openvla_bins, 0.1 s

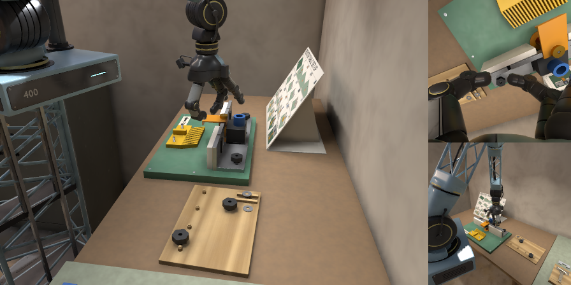R -16 -78 966, 1 89 46, 60 -37 71, 26, tips 0 -26 158, 30 124 157, 0 23 160, -30 125 157. Base. Camera 518, -1 -90 -44

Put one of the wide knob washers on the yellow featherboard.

138 136 113 128 140 133 44 128 128 128 128 128 128 128 128 128 128 128 128 128 128 128
